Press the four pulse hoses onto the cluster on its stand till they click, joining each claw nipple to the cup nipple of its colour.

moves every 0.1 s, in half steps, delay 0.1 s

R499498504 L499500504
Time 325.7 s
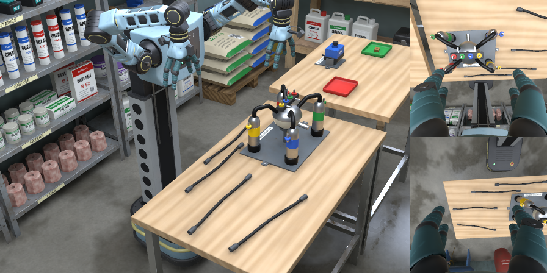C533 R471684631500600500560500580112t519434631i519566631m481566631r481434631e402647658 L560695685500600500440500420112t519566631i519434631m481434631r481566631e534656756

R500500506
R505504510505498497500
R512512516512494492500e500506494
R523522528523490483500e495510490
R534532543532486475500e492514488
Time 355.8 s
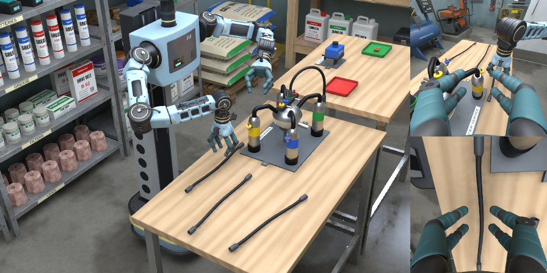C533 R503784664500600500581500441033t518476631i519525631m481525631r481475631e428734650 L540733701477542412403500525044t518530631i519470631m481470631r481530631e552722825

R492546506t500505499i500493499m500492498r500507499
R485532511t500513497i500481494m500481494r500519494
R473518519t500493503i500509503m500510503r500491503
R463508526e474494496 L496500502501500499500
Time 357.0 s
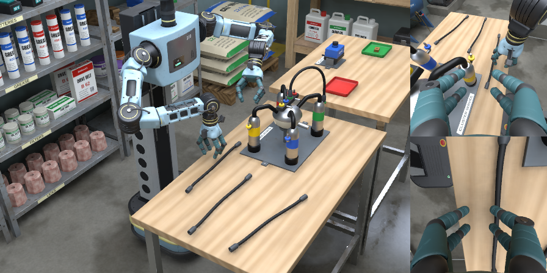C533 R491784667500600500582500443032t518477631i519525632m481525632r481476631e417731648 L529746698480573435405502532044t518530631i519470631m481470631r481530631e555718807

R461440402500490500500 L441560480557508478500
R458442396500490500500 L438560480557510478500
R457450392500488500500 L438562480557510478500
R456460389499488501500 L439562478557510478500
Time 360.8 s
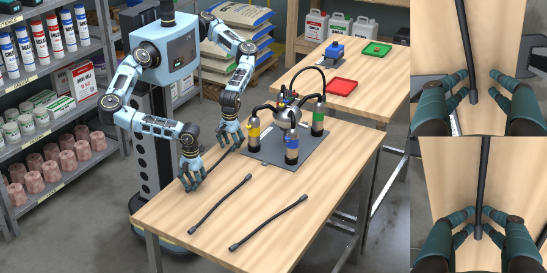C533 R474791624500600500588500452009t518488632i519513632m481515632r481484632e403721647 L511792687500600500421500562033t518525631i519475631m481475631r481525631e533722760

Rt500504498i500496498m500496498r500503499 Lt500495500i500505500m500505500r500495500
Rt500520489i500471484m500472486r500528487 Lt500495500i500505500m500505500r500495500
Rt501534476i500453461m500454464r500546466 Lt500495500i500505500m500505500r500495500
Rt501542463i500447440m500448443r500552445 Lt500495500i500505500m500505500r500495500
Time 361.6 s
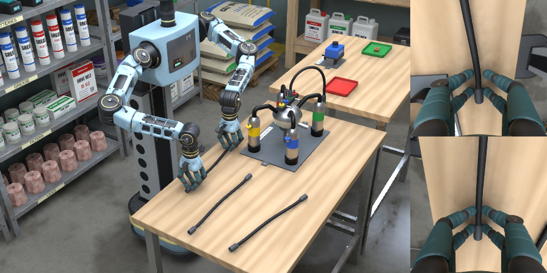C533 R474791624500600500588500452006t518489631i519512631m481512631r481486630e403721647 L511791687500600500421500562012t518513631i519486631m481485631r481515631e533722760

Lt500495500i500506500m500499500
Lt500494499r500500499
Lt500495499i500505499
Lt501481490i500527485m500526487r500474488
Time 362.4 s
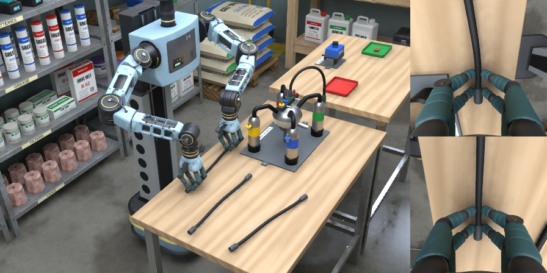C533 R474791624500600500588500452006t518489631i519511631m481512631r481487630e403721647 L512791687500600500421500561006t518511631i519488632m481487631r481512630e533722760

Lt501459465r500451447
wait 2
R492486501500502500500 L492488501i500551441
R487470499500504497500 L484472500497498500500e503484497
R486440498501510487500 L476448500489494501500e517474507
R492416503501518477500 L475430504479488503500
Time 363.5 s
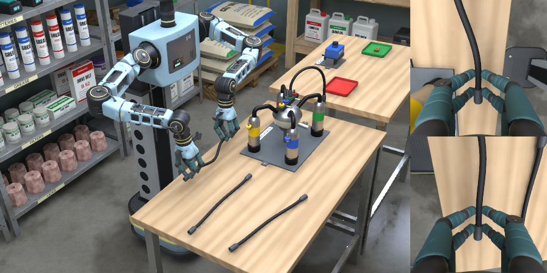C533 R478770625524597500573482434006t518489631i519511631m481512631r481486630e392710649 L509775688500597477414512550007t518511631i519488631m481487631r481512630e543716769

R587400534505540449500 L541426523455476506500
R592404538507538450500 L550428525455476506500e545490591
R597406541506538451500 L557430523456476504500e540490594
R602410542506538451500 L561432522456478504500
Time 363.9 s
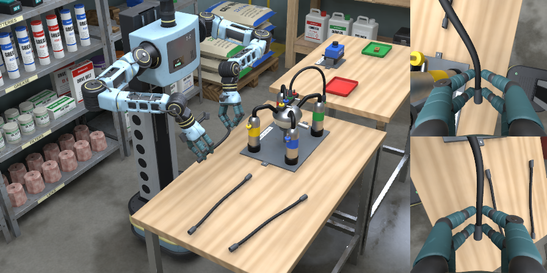C533 R493754630550586494548466419006t518489631i519511631m481512631r481487630e391707649 L516762691502588452408520533007t518511631i519488631m481487631r481512630e552714785

R605414545506538451500 L565434520456478504500
R608416544506538451500 L565438517456478504500
R606418543505540449500 L565440514456476504500
R605422542505542449500 L563442510454474504500
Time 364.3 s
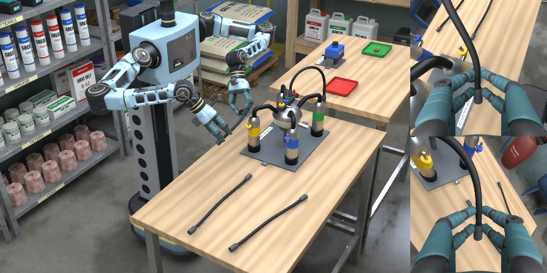C533 R509741636567573484523460411006t518489631i519511631m481512631r481487630e398713647 L526753693507575435404523517007t518511631i519488631m481487631r481512630e555715800

R599428536505540449500 L558444503454476504500
R591432530504538450500 L554448497456478504500
R573444520503532460500 L543458493466482502500e498512530
R553460512501524472500 L532468494475486502500
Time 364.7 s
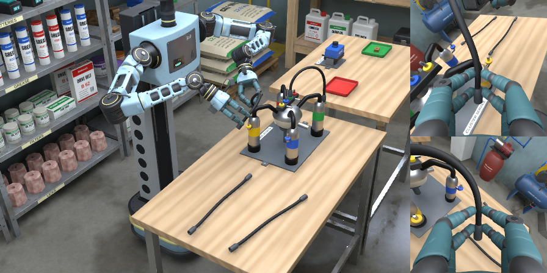C533 R526729641580552470491461408006t518489631i519511631m481512631r481487630e412722646 L536743693515557419403522497007t518511631i519488631m481487631r481512630e555718809

R527478505500514484500 L517480496
R510490504 L507490498
hold
R499498501 L499500501499500499500
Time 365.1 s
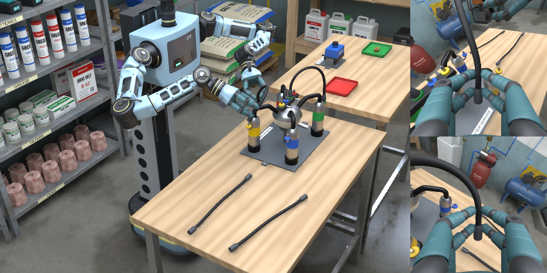C533 R532725642581545463480463409006t518489631i519511631m481512631r481487630e416725646 L540740692519550415403521491007t518511631i519488631m481487631r481512630e555719811

hold
hold
hold
B499503500
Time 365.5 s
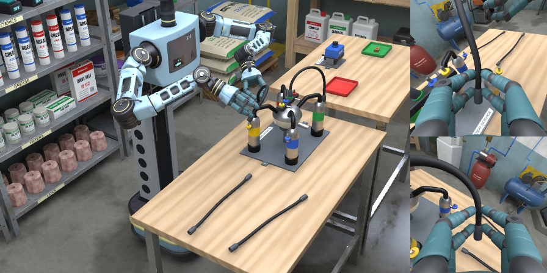C533 R532725642582545463480463409006t518489631i519511631m481512631r481487630e416725646 L540740692519549415403522491007t518511631i519488631m481487631r481512630e555719811

B496513500
L499498504 B493527500
B489540500
B486551500
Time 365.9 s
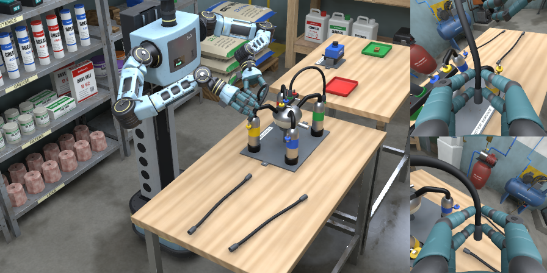C533 R533725648582545464480463409006t518489631i519511631m481512631r481487630e420725655 L542740698519550416403522491007t518511631i519488631m481487631r481512630e558719820

B483558500
B482561500
B483560500
B485555500
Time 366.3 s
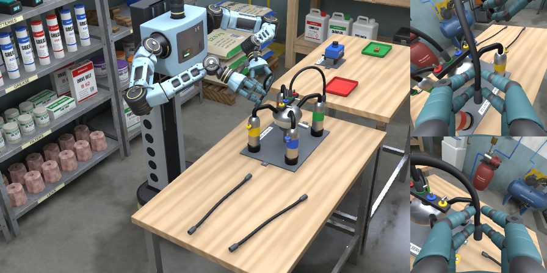C533 R543724676582545463480463409006t518489631i519511631m481512631r481487630e428725680 L551740726519549415403522491007t518511631i519488631m481487631r481512630e566719844

B487547500
B490535500
B494522500
hold
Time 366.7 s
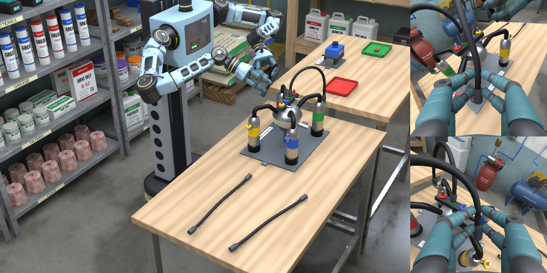C533 R549724692581545463480462410006t518489631i519511631m481512631r481487630e433725695 L557740742519549415403521491007t518511631i519488631m481487631r481512630e572719859

hold
hold
hold
hold
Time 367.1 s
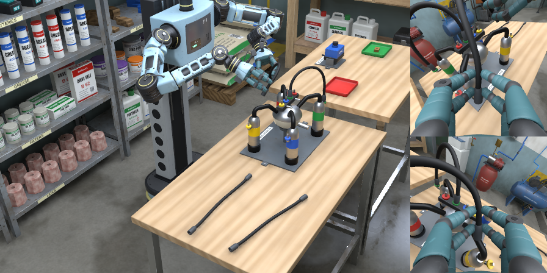C533 R548725690582545463480463409006t518489631i519511631m481512631r481487630e433725695 L556740740519550415403522491007t518511631i519488631m481487631r481512630e572719859

hold
hold
hold
hold
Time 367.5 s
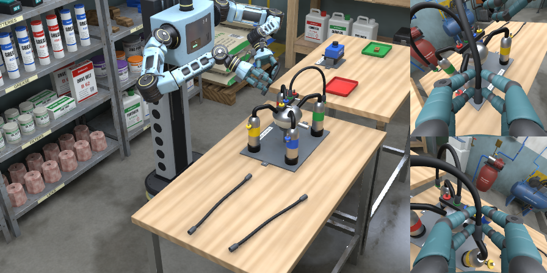C533 R549724691581545463480463409006t518489631i519511631m481512631r481487630e433725695 L557740741519549415403522491007t518511631i519488631m481487631r481512630e572719859

hold
R503496505500504494500 L500498503494498500500
R510496509501510487500 L503498503489494501500
R528494517503520476500 L513498501477488501500
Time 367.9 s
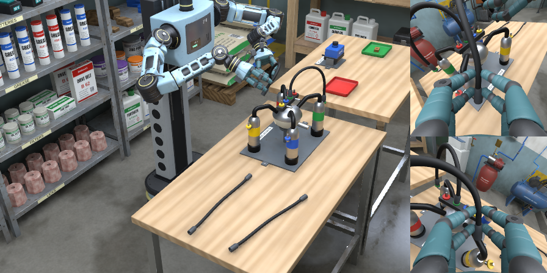C533 R549724691582544462478463410006t518489631i519511631m481512631r481487630e434726695 L557740741520548415403521490007t518511631i519488631m481487631r481512630e571720860

R547490525505528467500 L524498500469484502500
R567486536505534459500 L540494503462480504500
R583482542506538454500 L554492505459478504500
R591482548504540453500e630562564 L563488505456476504500
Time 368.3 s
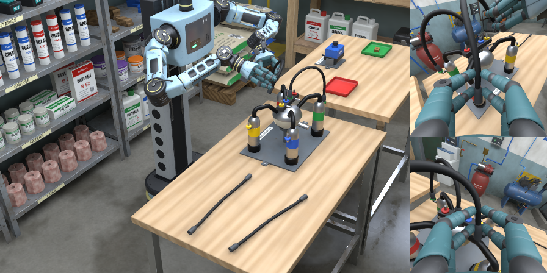C533 R559722695581527448455473415006t518489631i519511631m481512631r481487630e447736700 L563739741529531409404516475006t518511631i519488631m481487631r481512630e569728864

R592480550506540451500 L564486503455476503500
R582482549503538452500 L557486499456476501500e454582504
R568486544503536454500 L544488496459478501500e443592495
R546490535502528464500r500550446 L528494495466482502500e442586487
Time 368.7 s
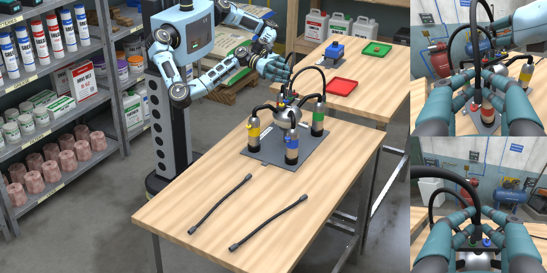C533 R573719702572508431432491427006t518489631i519511631m481512631r481487630e467743713 L573736740540509409408506460006t518511631i519488631m481487631r481512630e562740865

R527494524503520473500 L517498496476486503500e451568486
R514496515500510484500 L507498498486492501500
hold
hold
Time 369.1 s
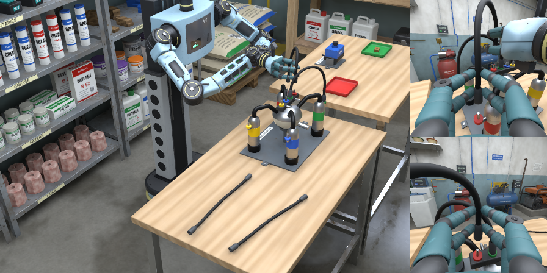C533 R577718705567500425425500433006t518489631i519511631m481512631r481487630e474744719 L576736740545501411411500455006t518511631i519488631m481487631r481512630e556749864

hold
hold
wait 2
R496498499
hold
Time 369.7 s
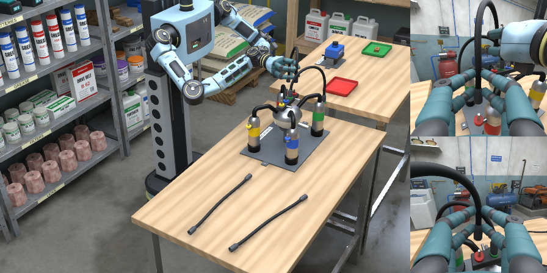C533 R577719705566500425425500434006t518489631i519512631m481512631r481487630e474744719 L576736740546500411411500454006t518511631i519488631m481487631r481512630e556749864

hold
hold
hold
R497508503 L496508502
R496516504497500500500 L496518502e482518500
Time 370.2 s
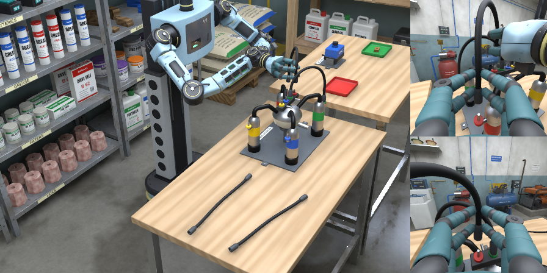C533 R577719705566500425425500434006t518489631i519512631m481512631r481487630e474744719 L576736740546500411411500454006t518511631i519488631m481487631r481512630e555749864

R495528506495500503500 L493530502501500499500e467532501
R493536505493500505500 L493538502e459540501
R493538505493500505500 L495540503500500497500e459538501
R495534503 L496536502e463532499
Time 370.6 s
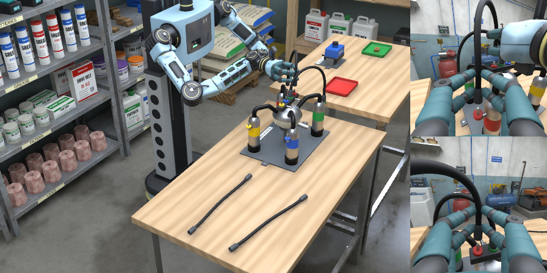C533 R576725706566499425425495434006t518489631i519512631m481512631r481487630e472746719 L575742740546500411411501454006t518511631i519488631m481487631r481512630e550755864

R497528503 L496530502e469526499
R499522501 L499524501e473522497
R499518501 L499520501e476518497
R497514500e498512511 L499514501e477516496
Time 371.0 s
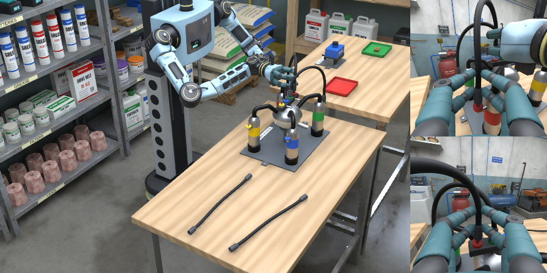C533 R576728706567498425425495434006t518489631i519512631m481512631r481487630e471748719 L575746740546499411411501454006t518511631i519488631m481487631r481512630e545759865

R497518500e495516517 L499518499e476516494
R499524499e494520519 L499524499e474518496
R499528499 L499530499e471518496
R497530500 L499532499e473518497
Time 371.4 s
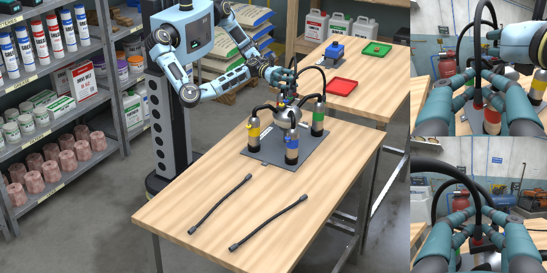C533 R576730706567497425425495434006t518489631i519512631m481512631r481487630e470750721 L575747741546498411411502454006t518511631i519488631m481486631r481512630e541761864

R499532499 L500534497e477514499
R500532497 L503534497e484510500
R500526497
R499524499
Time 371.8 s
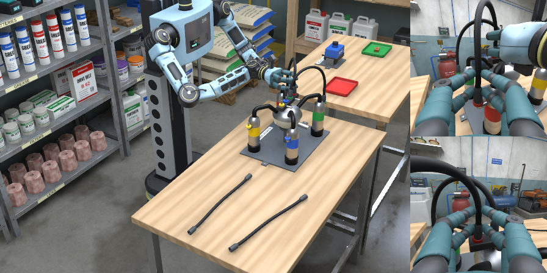C533 R576731706567496426425495434006t518489631i519511631m481512631r481487630e469750722 L575749741545497411411502454006t518511631i519488631m481486631r481511630e538763863

R499514499 L500514497
R499504499 L500504497
R499498499 L500498497
R499494499 L499494499
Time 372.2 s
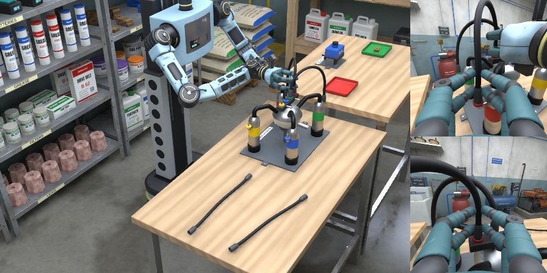C533 R576731706567497425425495434006t518489631i519512631m481512631r481487630e470750722 L575748740546499411411502454006t518511631i519488631m481486631r481512630e539763864

hold
L499496499
R496502502 L497504500
R496510502 L497510500
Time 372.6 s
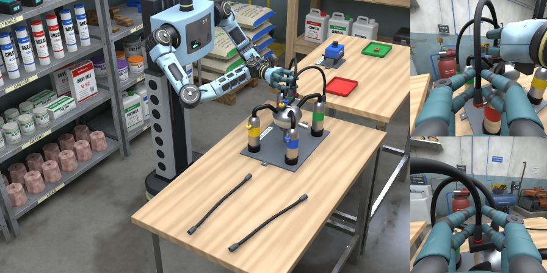C533 R576731706567498425425495434006t518489631i519512631m481512631r481487630e470750722 L575748740546500411411501454006t518511631i519488631m481487631r481512630e540762864

R496508502
R497506500 L499506499
R497504500 L499504499
hold
hold
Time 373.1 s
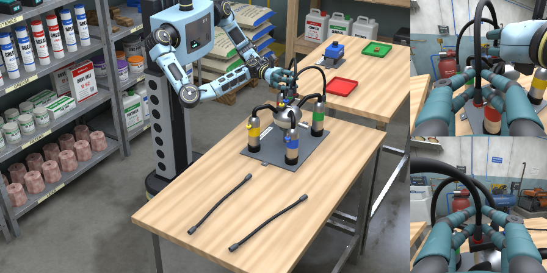C533 R576731706567498425425495434006t518489631i519512631m481512631r481487630e470751722 L575748740546499411411501454006t518511631i519488631m481486631r481512630e539762864

Rt501541466i500449443m500450444r500550447 Lt501460466i500551442m500550446r500452448
Rt501531479i500457463m500457464r500542466 Lt501470478i500543462m500543465r500460466
Rt501505495i500486491m500487492r500514492 Lt501496495i500514491m500514492r500488493
Rt501484500i500515500m500515500r500487500 Lt501517500i500485499m500487500r500515501
Rt501480500i500520500m500519500r500483500 Lt501520500i500480500m500483500r500519501
Rt501479501i500523501m500521500r500481501 Lt500521501i500477500m500481500r500521501
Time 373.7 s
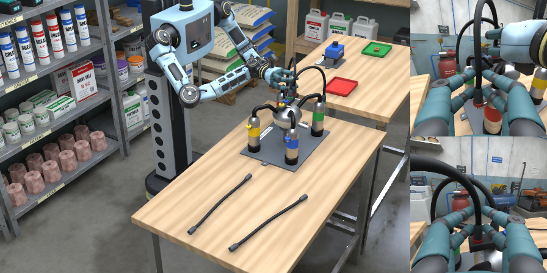C533 R576732706567498425425495434033t519474631i519523631m481522630r481476630e469751722 L575749740546500411411501454034t519526631i519477631m481476630r481523631e539763864

Rt500490500i500513500m500512500r500488500 Lt500509501i500487501m500488501r500512501
Rt500498500i500504500m500511501r500496500 Lt500501500i500496500m500496500
Rt500502500m500510501r500501500 Li500501501r500506501
R492496501m500510501 L495496503t500498500i500502500m500502500
R485494508i500499500 L491494510
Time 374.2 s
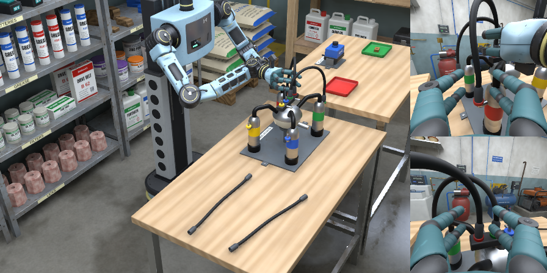C533 R576732706567499425425495433046t519469631i519531631m481526630r481469631e470751722 L575749741546500411411501454046t519531631i519469631m481469631r481528631e539762864

R470492516499498504500m500511501 L483486522503500500500
R454496518499494507500m500510501 L478480531506502500500r500500499
R438512507498486520500m500500501e440504463 L471474530514506499500r500498500
R425528485499478531500m500495500e410494442 L466474521524512497500
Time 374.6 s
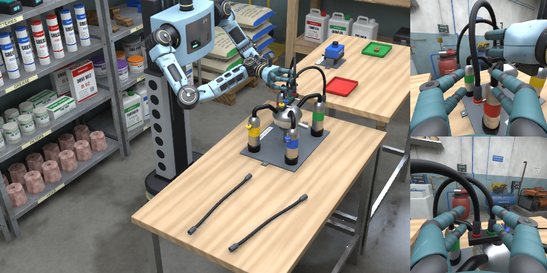C533 R570731709569501428428492431045t519470631i519530631m481536631r481470631e464752720 L572746745545502411411503455044t519530631i519470631m481470631r481532631e541760869

R416540463500470543500m500494500e385474422 L456476501537520498500r500498500
R411540450499464550500e370452414 L447478488545524497500
R409528446499460552500e369426413 L434480479551526497500
R412514446498458554500 L421484475554528497500
